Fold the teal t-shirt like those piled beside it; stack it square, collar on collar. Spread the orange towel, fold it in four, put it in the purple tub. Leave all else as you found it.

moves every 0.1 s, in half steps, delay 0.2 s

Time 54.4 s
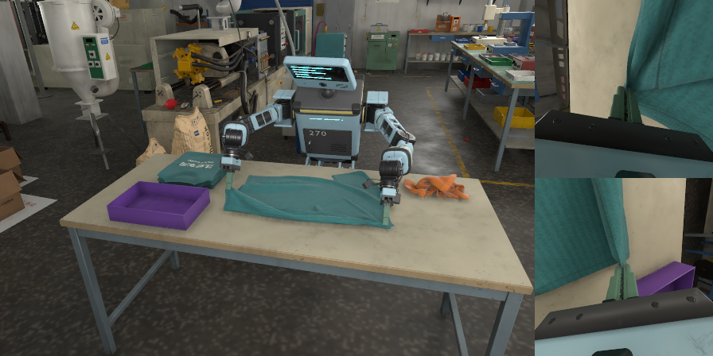C525 R456680605488591460475458413002e467642703 L605694550483579441521562576002e648651652

R502506506
hold
hold
hold
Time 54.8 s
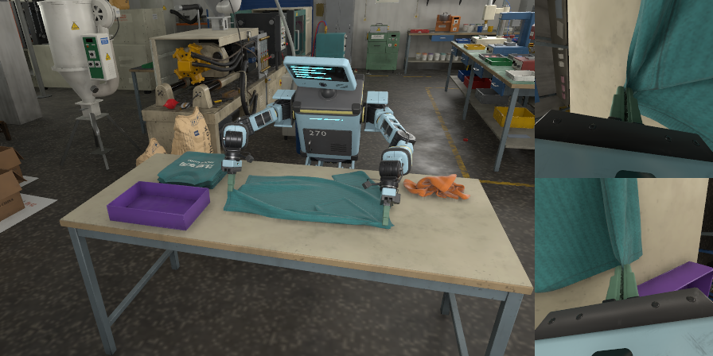C525 R456682608490593464475463411002e466643704 L605694550483579441521562576002e648651652

hold
R500502500502500500500
R504508508506500498500e500492502
R505514518508500498500e494500506 L502502500
R505518524510500497500e491504510
R507524526512500497500e494508508 L500502500
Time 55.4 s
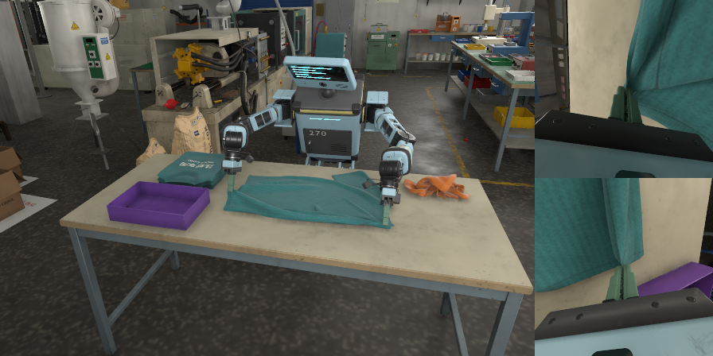C525 R457684609490594467474465410002e466643705 L605694550483579441521562576002e648651652

R507526522512500497500
R505528520512500497500
R505526516510500497500
R505524514508500498500
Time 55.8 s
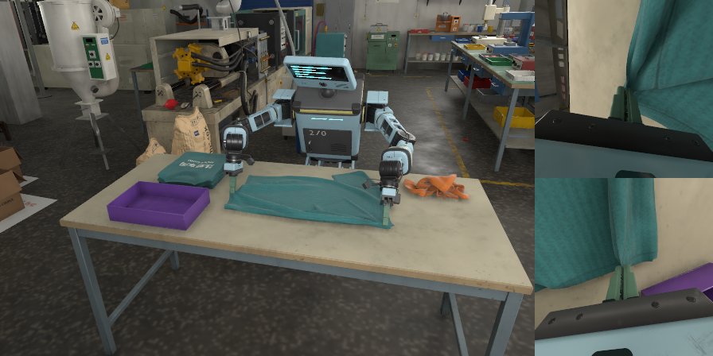C525 R458689615492596475474473407002e465645705 L605694550483579441521562576002e648651652

R504516508
hold
hold
hold
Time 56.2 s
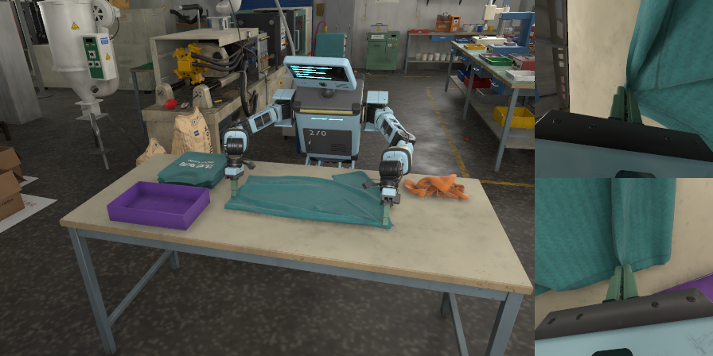C525 R459693617493598479473478406002e465646706 L605694550483579441521562576002e648651652

L500500500500500500510
L500498498500500498513
L500498498
L500502498502500498510
L498498494500500500500
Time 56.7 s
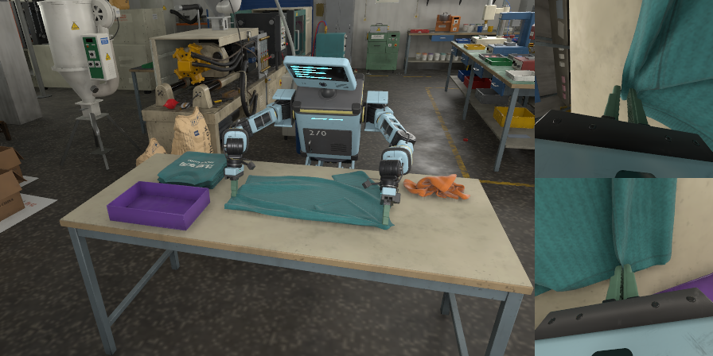C525 R459693617493598479473478406002e465646706 L605693550483579440521562576015e647650652

L498502494500500500509
L499498490
L499502490500500500500
L498502492498500500500
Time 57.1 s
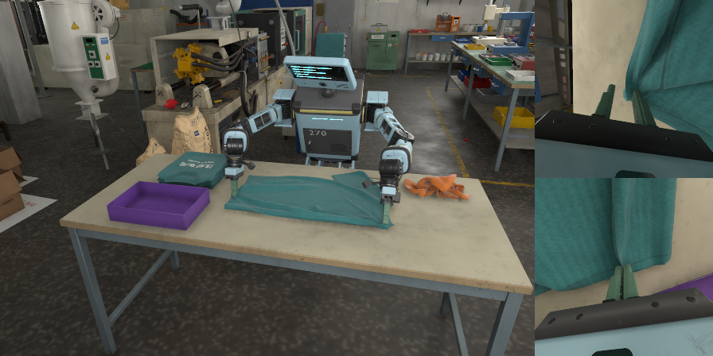C525 R459693617493597479473478406002e465646706 L605692549483578440521562575033e645649652

hold
hold
hold
L500478504502500500500
L500454508504500498503
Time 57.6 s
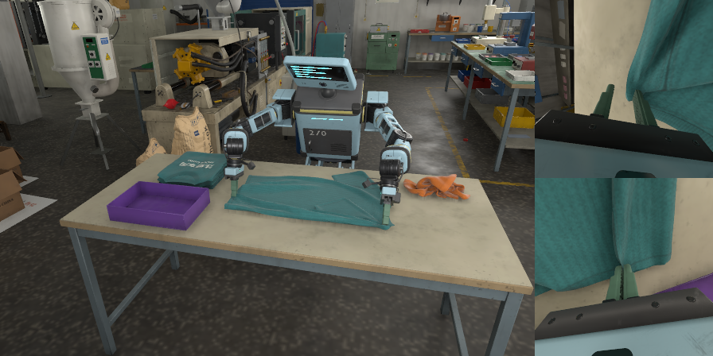C525 R459693617493597479473478406002e465646706 L605692548483578440521562575033e644649652

L499448514506500496500
L497456524510500497500
L492468536514500497500
L486478547518500495500
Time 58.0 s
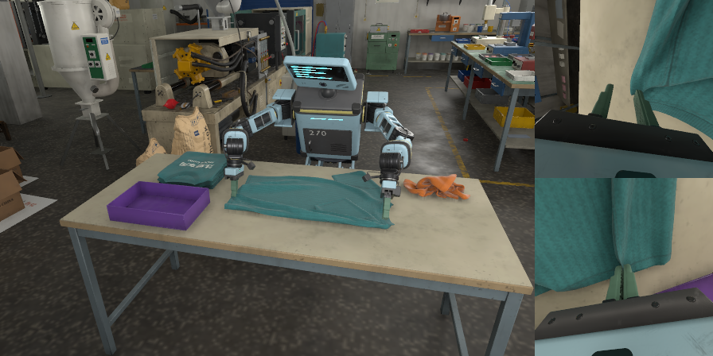C525 R459693617493597479473478406002e465646706 L604683550484581443522559578036e645644651

L473484561522500493500e502480500
L464486572524500493500e498482498
L458488578524500493500e496486500
L456492582524500493500
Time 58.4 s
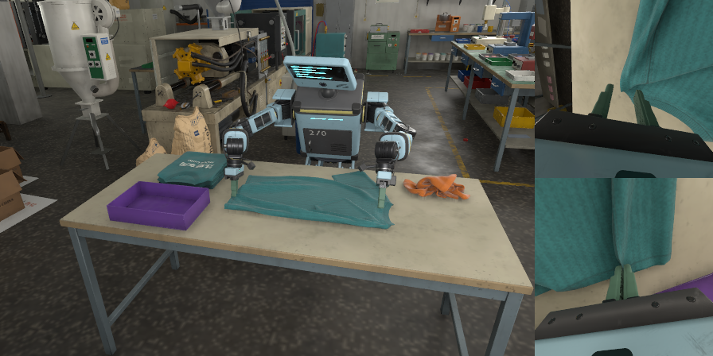C525 R459693617493598479473478406002e465646706 L600678562488589455524546585036e646640651

L454496578524502493500
L454500574524502493500
L457508566524500493500
L459516558524500493500
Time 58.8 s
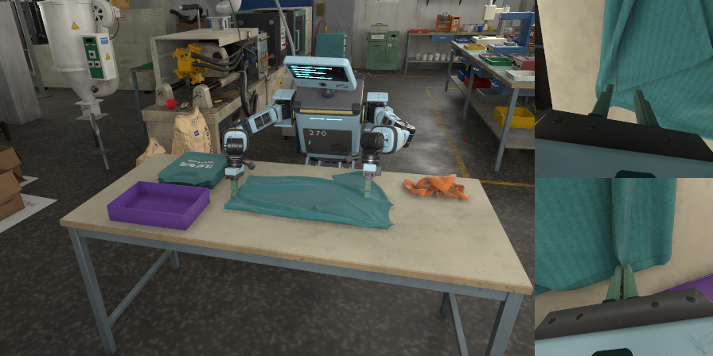C525 R459693617493598479473478406002e465646706 L590677579492596472526529592036e643639651

L461524552524500493500
L461530548524500493500
L466532542520500493500
L470528537516500495500
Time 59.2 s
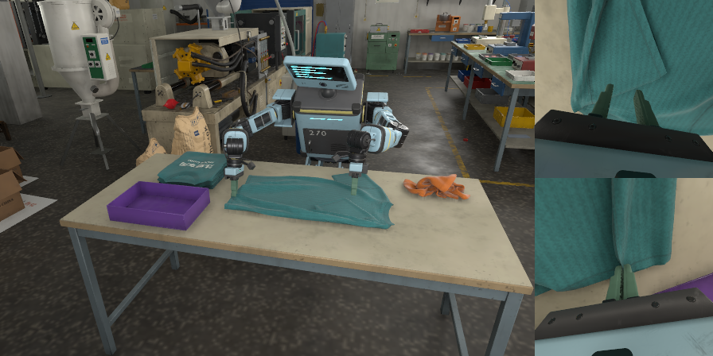C525 R459693617493598479473478406002e465646706 L580681592498600492527509596036e634640651

L483518521510500497500
hold
hold
L500500500
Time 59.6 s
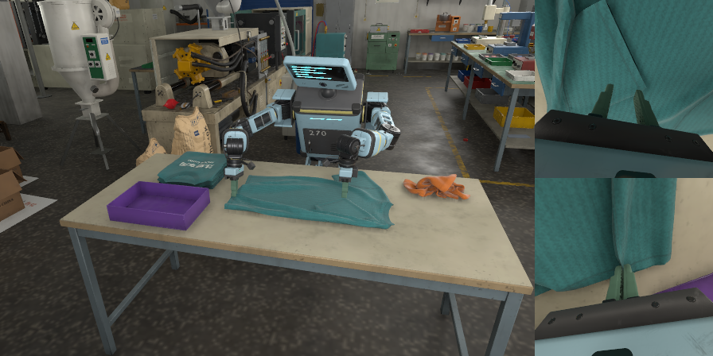C525 R459693617493598479473478406002e465646706 L576685597500600500527500596036e629642652

L500502500
L500512500
L502522500
L502530500
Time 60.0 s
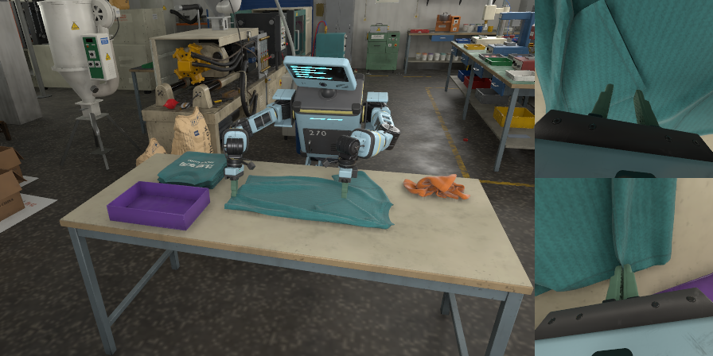C525 R459693617493597479473478406002e465646706 L576686597500600500527500596036e629642652

L502532500500500502500
L502530502
L502526502e506506498
L500514500
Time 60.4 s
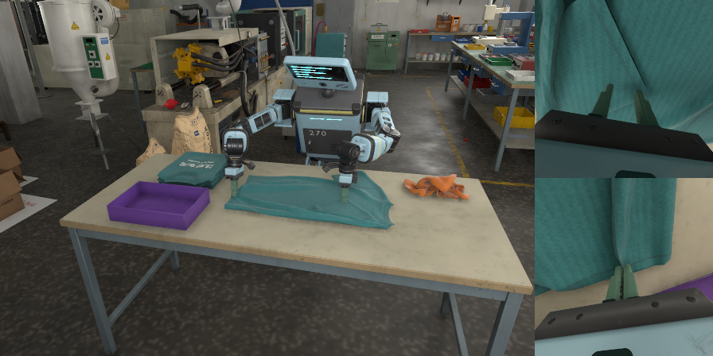C525 R459693617493598479473478406002e465646706 L577693598500600500527500596036e631646652

hold
L500500500
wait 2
L500502500
L500504500
L500506500
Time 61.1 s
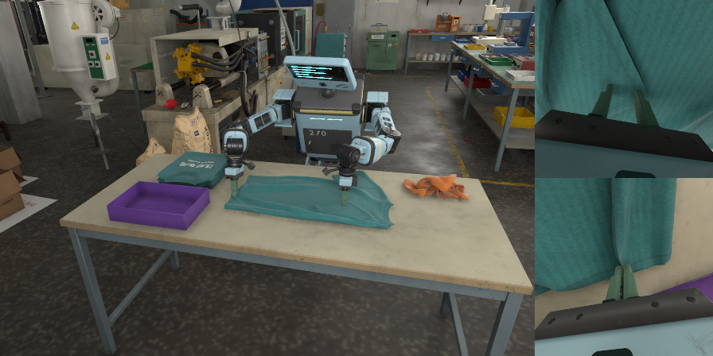C525 R459693617493598479473478406002e465646706 L577695598500600500527500596036e631646652

L500506500
L500506500
hold
hold
L500506500502500500493
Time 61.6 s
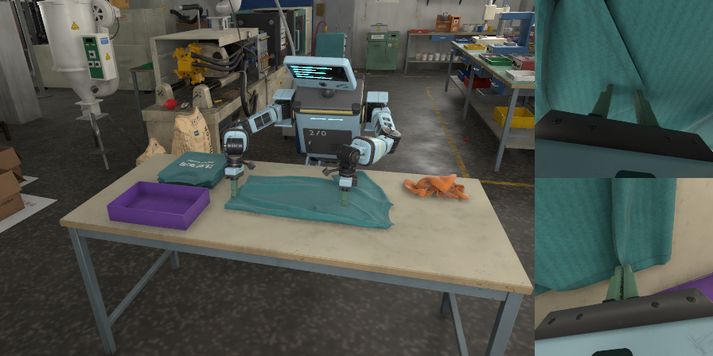C525 R459693617493597479473478406002e465646706 L577695598500600500527501596036e631646652

hold
hold
hold
L500506500500500500493
hold
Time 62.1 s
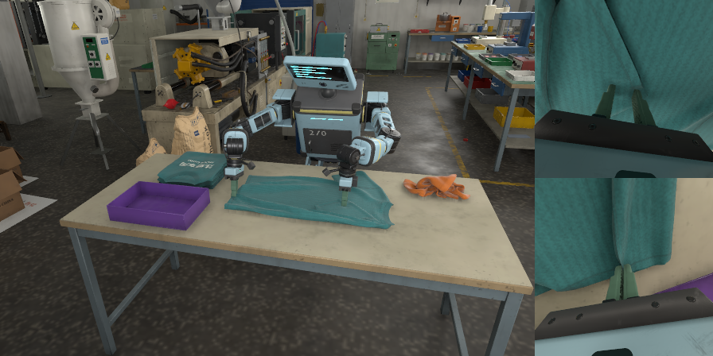C525 R459693617493597479473478406002e465646706 L577695598499600500527500596030e631646652

L500506500500500500493
hold
L500508500500500500493
hold
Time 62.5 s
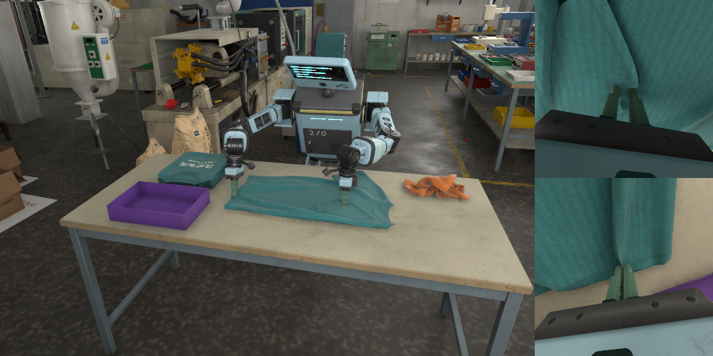C525 R459693617493597479473478406002e465646706 L577695598499600500527500596017e631646652

L500506500500500500495
L500506500500500500495
hold
hold
